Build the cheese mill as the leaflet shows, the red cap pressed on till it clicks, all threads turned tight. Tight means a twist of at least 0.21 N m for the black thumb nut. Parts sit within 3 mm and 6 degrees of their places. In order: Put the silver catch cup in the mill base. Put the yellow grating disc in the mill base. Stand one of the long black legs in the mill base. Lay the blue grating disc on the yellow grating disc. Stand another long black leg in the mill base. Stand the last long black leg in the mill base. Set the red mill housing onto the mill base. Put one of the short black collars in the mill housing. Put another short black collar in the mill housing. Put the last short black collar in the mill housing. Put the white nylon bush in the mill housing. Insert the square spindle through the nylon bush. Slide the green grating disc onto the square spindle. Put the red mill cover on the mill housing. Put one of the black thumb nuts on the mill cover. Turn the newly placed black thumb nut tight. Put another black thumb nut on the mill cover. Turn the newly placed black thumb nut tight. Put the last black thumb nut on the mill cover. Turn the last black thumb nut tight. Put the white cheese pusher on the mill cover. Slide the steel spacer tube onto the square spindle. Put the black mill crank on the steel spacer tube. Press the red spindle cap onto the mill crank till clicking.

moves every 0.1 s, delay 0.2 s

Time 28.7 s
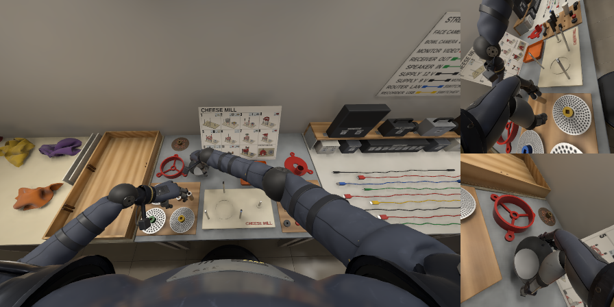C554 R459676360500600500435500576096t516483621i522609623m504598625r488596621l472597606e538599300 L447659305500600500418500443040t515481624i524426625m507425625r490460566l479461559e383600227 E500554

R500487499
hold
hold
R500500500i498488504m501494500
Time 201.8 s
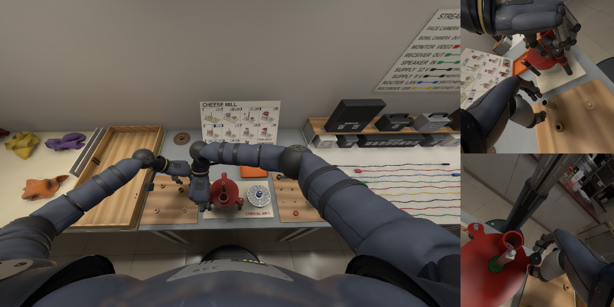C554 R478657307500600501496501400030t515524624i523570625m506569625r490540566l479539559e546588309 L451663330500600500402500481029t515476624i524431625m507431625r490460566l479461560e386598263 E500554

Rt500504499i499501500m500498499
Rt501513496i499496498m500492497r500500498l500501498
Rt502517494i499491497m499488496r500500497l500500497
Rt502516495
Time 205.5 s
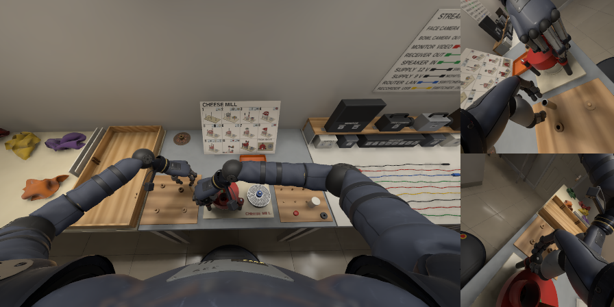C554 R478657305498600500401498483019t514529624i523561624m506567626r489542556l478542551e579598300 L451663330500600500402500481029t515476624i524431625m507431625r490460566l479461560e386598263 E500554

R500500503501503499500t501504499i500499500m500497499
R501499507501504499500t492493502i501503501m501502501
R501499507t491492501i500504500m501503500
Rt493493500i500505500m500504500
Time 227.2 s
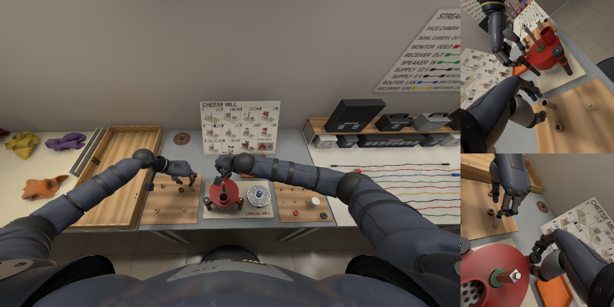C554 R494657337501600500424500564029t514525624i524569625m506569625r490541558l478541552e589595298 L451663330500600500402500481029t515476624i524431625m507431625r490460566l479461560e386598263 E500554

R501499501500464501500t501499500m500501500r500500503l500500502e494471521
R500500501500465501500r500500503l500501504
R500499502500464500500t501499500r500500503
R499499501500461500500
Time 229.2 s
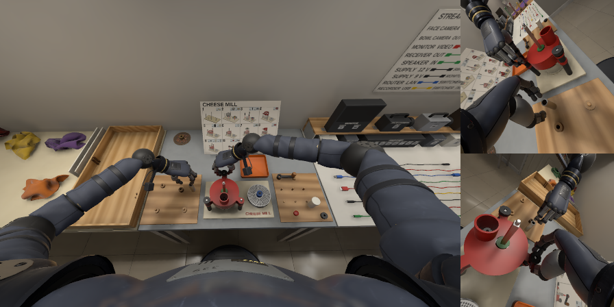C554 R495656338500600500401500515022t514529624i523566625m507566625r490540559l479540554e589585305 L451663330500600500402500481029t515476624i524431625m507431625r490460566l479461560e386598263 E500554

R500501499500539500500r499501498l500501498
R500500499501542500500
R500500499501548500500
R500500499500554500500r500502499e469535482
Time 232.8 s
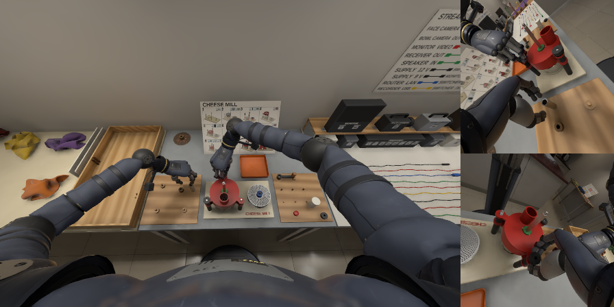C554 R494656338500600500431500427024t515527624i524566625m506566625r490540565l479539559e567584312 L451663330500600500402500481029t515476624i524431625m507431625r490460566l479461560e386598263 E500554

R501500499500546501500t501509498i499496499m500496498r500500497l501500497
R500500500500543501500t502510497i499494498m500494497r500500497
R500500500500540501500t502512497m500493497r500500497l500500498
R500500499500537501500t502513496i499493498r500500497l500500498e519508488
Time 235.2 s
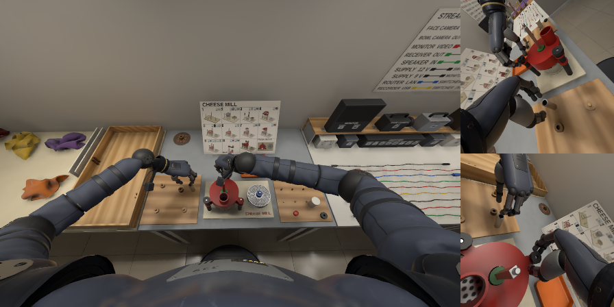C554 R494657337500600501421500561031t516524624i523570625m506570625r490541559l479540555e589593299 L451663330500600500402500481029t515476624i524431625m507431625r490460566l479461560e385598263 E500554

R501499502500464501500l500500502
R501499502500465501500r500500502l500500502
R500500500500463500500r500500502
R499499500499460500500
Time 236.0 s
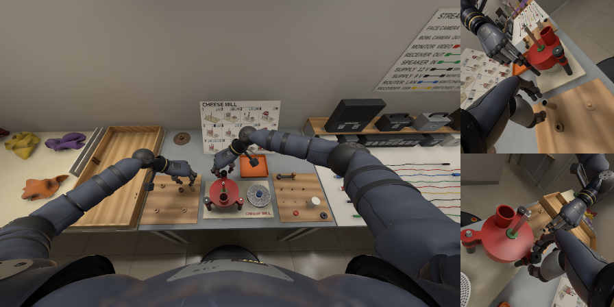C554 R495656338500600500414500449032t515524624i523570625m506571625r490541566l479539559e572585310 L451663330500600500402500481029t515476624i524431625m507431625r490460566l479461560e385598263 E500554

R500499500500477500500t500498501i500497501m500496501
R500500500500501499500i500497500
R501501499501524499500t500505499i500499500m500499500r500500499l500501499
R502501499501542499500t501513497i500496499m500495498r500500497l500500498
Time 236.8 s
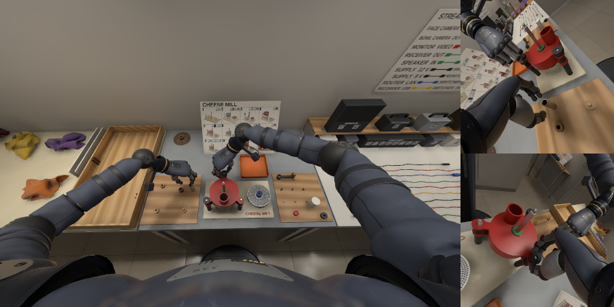C554 R494657338500600501405500470022t514529624i524566625m506566626r490540563l479539557e580585308 L451663330500600500402500481029t515476624i524431625m507431625r490460566l479461560e385598263 E500554

R500500499500537501500i499493498m500491496r500500497e519505490
R500500499500536501500t502512497i499494498m500492497r500500497l500500498e514517485
R500500499500538500500t502511498i499495499m500494498r500501497l500501498
R500500499500540500500l500501498
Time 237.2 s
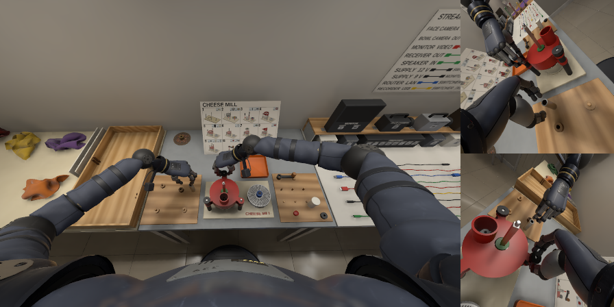C554 R495657338500600500402500520022t514529624i524565625m506566625r490540560l479539554e589587304 L451663330500600500402500481029t515476624i524431625m507431625r490460566l479461560e386598263 E500554

R500500499500541500500r500501498
R500500500500546500500t502509497m500495498l500501499
R500500500501553500500t502507498i499497499m500496498r499501499l500501499
R500500500501556500500t502506499m500497499
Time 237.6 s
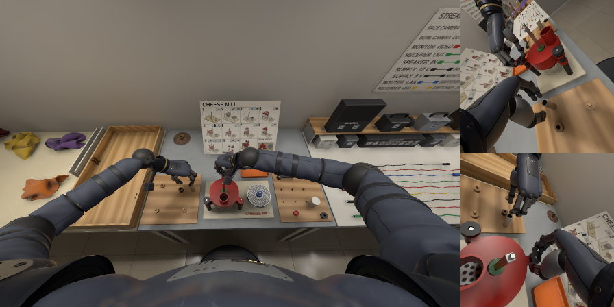C554 R494656338500600499430500572022t514529625i524566625m506566625r491541558l479540552e587600295 L451663330500600500402500481029t515476624i524431625m507431625r490460566l479461560e386598263 E500554

R500500500501556500500t501505499m500496499e454528485
R500499500501547499500t500502500i500498500m500498500
R500499500500535499500t499500500i501500500m500501500r501499500
R501500500500521499500t500499500i500501500m500502500
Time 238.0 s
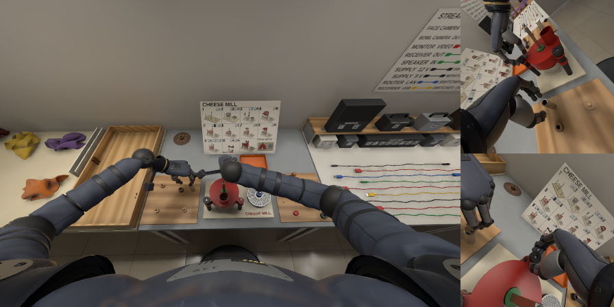C554 R494656338498600500503500600023t515528625i523566625m506566625r490541557l478541552e570612288 L451663330500600500402500481029t515476624i524431625m507431625r490460566l479461560e386598263 E500554

R501500500
hold
Rm500499500
Rt500499500i500502500m500501500
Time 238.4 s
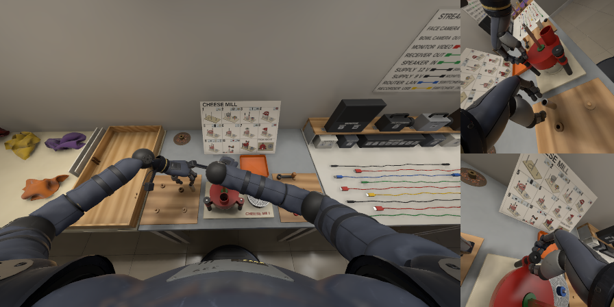C554 R495656338499600500528500596026t515526625i524568625m506568626r491540557l478541551e564614287 L451663330500600500402500481029t515476624i524431625m507431625r490460566l479461560e386598263 E500554

R500500500500491500500t500497499i500504500m500502500
R500500501500479500500t500497499i500503500
R501500501500464500500i500501500r500500503l500499502e537486509
R501500500500452500500t500499500r500499504l500498505
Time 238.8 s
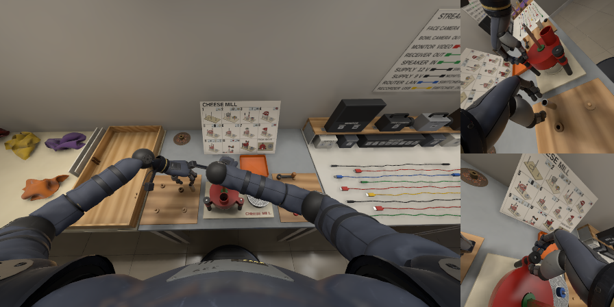C554 R495657338500600500519500598030t515525624i524570625m506569626r491540557l478541551e569613287 L451663330500600500402500481029t515476624i524431625m507431625r490460566l479461560e386598263 E500554

R502500500500446501500r499501505e546471515
R501499499500444501500r499500505
R500499499500449501500l501500502
R500499500500455501500
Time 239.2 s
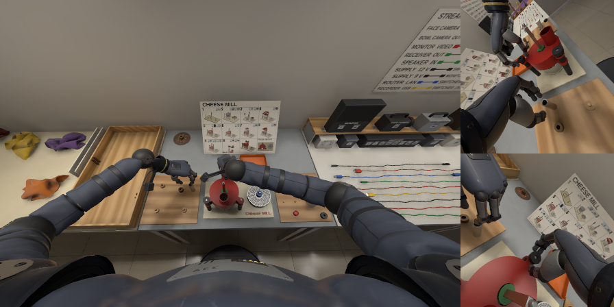C554 R494657338500600500449500586032t515523624i524571625m506570626r490540562l478539556e586601294 L451663330500600500402500481029t515476624i524431625m507431625r490460566l479461560e385598263 E500554

R500499500500459501500r500500502l501500502
R500499501500462501500r500500502l500500502
R500499501499464500500e491472521
R500499501499465500500
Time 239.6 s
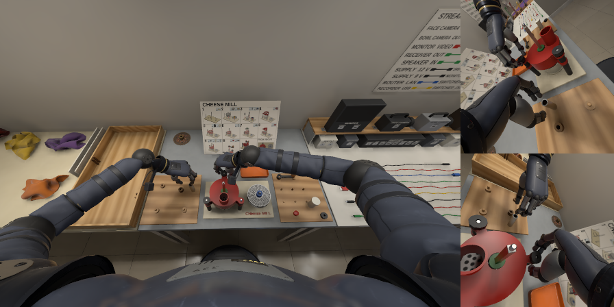C554 R495657337500600501407500536032t515523624i524571625m506570626r490540565l479539558e589587303 L451663330500600500402500481029t515476624i524431625m507431625r490460566l479461560e386598263 E500554

R500499501500463500500
R499500500500460501500
R499500500500457501500m500499500
R500500500500452500500t501505500i500497500m500497499r500500499e457498512
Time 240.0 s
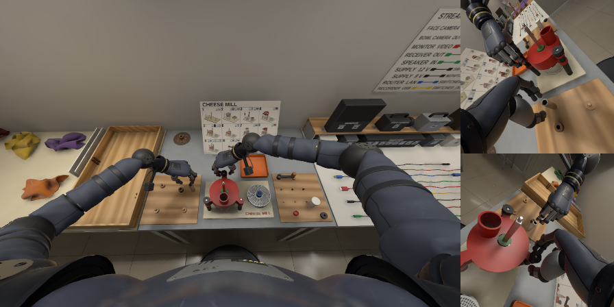C554 R495656338500600501402501482032t515523624i524571625m506570626r490540566l479539559e582585308 L451663330500600500402500481029t515476624i524431625m507431625r490460566l479461560e386598263 E500554

R499499500500450500500t500504501i500495500m500495500r500501500
R499499500500458500500t500504500i500495500r500500501
R500500500500475499500t500499500i500499500m500499500r500500501
R501500500500499499500t500506498i500498499m500499499r500500499l500500499
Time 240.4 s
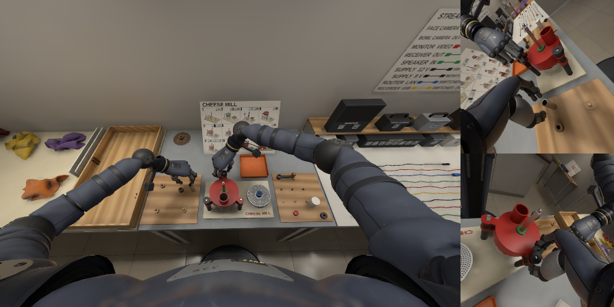C554 R494656338498600500436499423026t515526625i524567625m506567625r490540566l479539559e563584312 L451663330500600500402500481029t515476624i524431625m507431625r490460566l479461560e386598263 E500554

R502500500500522499500t501511497i499496498m500496498r500500497l501500497e524501497
R503500500501541500500t501508498i499497499m500497499
R502500500500550500500t502508498i499496499r500500497
R501500499500548500500t503508498i499495499m500496498r500500497l501501497e544498490
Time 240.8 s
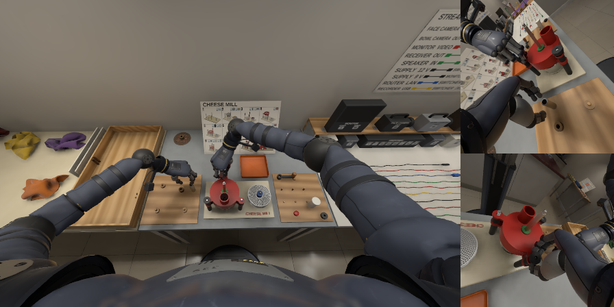C554 R495657338500600500429500430022t514529624i524566625m506566625r490540564l479539557e571584311 L451663330500600500402500481029t515476624i524431625m507431625r490460566l479461560e386598263 E500554

R501500499500544500500t503509498i499493499m500494498
R501500500500541501500t503511497i499492498m500493497r500500497
R501500499500538501500t503512497r500500497l500500498e521503490
R501500499500535501500t503514496i499491497m499492497l500500498e515515485
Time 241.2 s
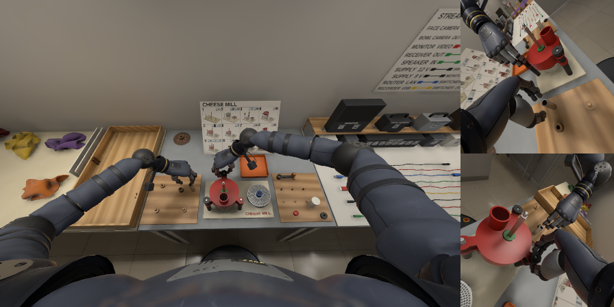C554 R495657338501600500400501491022t514529623i523567625m506566625r490540561l479540554e586583308 L451663330500600500402500481029t515476624i524431625m507431625r490460566l479461560e386598263 E500554

R501500499500535501500i499491498r500501497
R500500499500538500500l500501499
R500500499500540500500l500501499
R500500499501544500500
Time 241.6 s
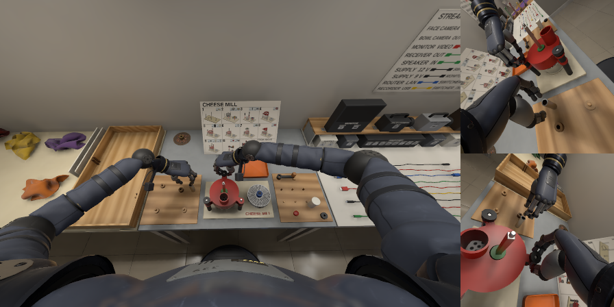C554 R495657338500600500410500543021t514530623i524566625m506565624r490541558l479540552e590591301 L451663330500600500402500481029t515476624i524431625m507431625r490460566l479461560e386598263 E500554

R500500500501550500500m500493498r499501499l500501499
R500500500501555500500
R500500500500556500500e456531484
R500500500500550500500t501507499i499495499m500497499
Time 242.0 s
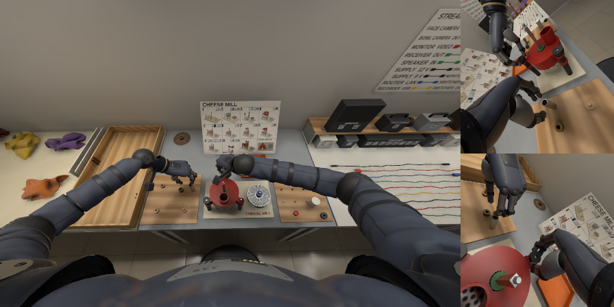C554 R495657338499600500458500591021t515529623i524566625m506564624r490541557l478541551e581606291 L451663330500600500402500481029t515476624i524431625m507431625r490460566l479461560e386598263 E500554

R500500500501539499500t499500500i500501500m500501500r501499500
Rt500499500m500502500
R500500500500494499500t500498500i500503500m500503500
R501500501500472500500i500503500e528488508
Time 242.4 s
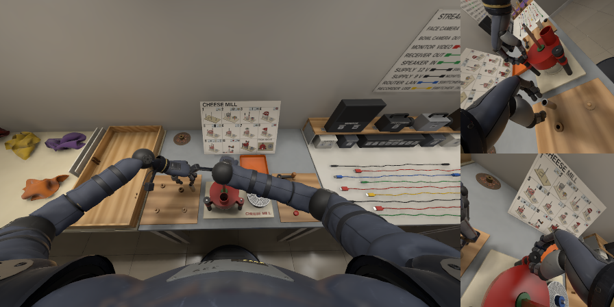C554 R495657338499600500522500598023t514528624i524567625m506565625r490541557l478542551e567613287 L451663330500600500402500481029t515476624i524431625m507431625r490460566l479461560e386598263 E500554

R501500501500456500500m500502500
R501499500500447500500
R500499499500444500500t500500499e541467518
R500499499500447501500
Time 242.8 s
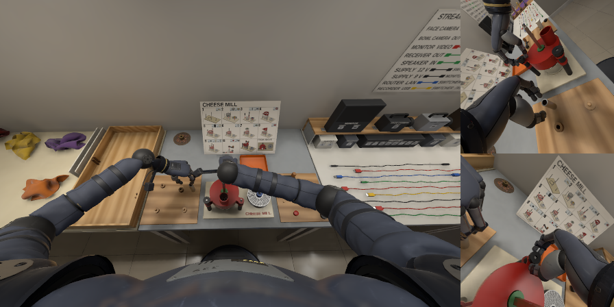C554 R494657338500600500475500597028t515526624i524570625m506568625r491541557l478542551e581606291 L451663330500600500402500481029t515476624i524431625m507431625r490460566l479461560e386598263 E500554

R500499500500453501500t500499500m500501500r500499502l500500503
R500499500500457501500m500501500
R500499500500461501500
R501499501500465501500r500500502l500500502
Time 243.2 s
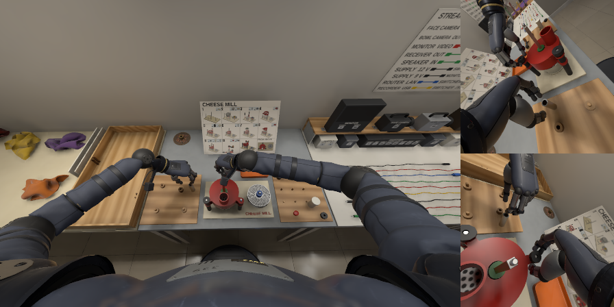C554 R495657337501600500415500553029t515525623i524570625m506569625r491540558l478541552e590591301 L451663330500600500402500481029t515476624i524431625m507431625r490460566l479461560e385598263 E500554

R500499501500466501500t500499500m500501500r499501505l501497503
R500499501500465500500r499500505l501498503
R499499500500462500500l500498503
R499499500499459500500t500501501m501499501r500500504l500500503
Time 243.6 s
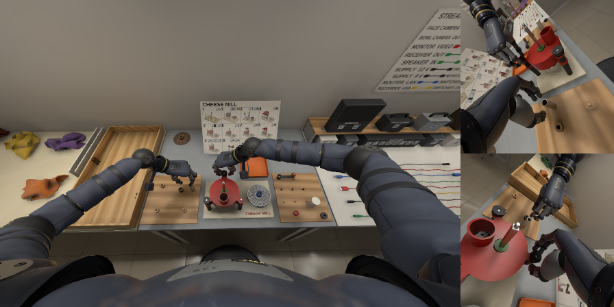C554 R495657338500600501400500503030t515525624i524570625m506570625r490540562l479540556e586584307 L451663330500600500402500481029t515476624i524431625m507431625r490460566l479461560e385598263 E500554

R499500500500453500500t501502500i500498500m501500500r500500502
R499500500500449500500t501508499i499495499m500497499r500501500l501500500
R499499500500455500500t500504500i500495500m500495500r500500501l500500501e452493511
R499499500500466500500t500503500i500499500m500498500r500500501
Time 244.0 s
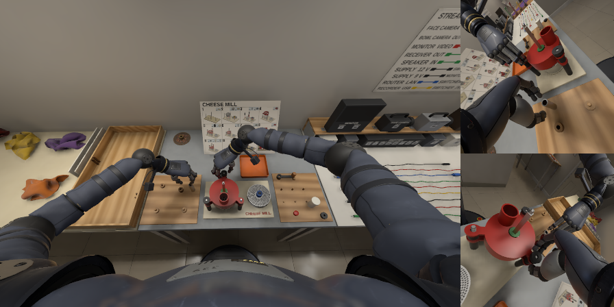C554 R495657338500600501419500441029t515525624i524569625m507570625r490540566l478539559e569585311 L451663330500600500402500481029t515476624i524431625m507431625r490460566l479461560e385598263 E500554

R500499500500489500500t500508498i500497499m500496499r500500498l500500498
R501500500500513499500t501516495i499494498m500495497
R502501500501534499500t500515495r500500497l501501497
R501500500501548500500t501515496i499493499m500492498r500500497l501501497e550503490
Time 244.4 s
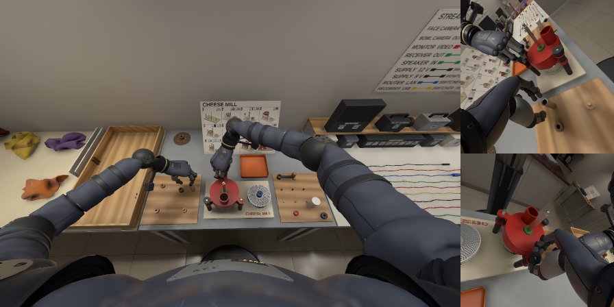C554 R495656338499600500443499418023t516528624i524566625m506567625r490540565l478539558e564584312 L451663330500600500402500481029t515476624i524431625m507431625r490460566l479461560e386598263 E500554

R501500499500549501500i499493498r500500497
R501500500500545500500m499491498l500500498
R501501500500542500500t502514496r500500497l500500498e529492495
R501501500500538500500e523496493
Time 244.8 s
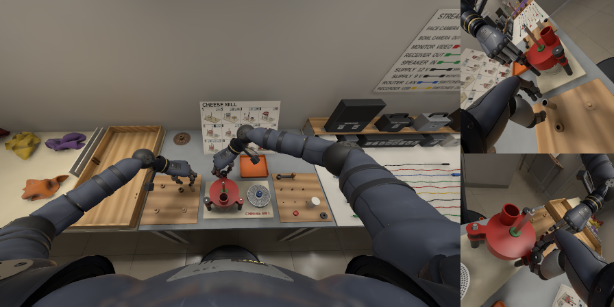C554 R494657338500600500405500470021t515530624i524566625m507567625r490540561l479540555e582585308 L451663330500600500402500481029t515476624i524431625m507431625r490460566l479461560e385598263 E500554

R501500500500535501500r500501497l500501498e517511487
R501501500500535501500
R501501500500537500500e506525481
R501501500500539500500r500501499l500501499
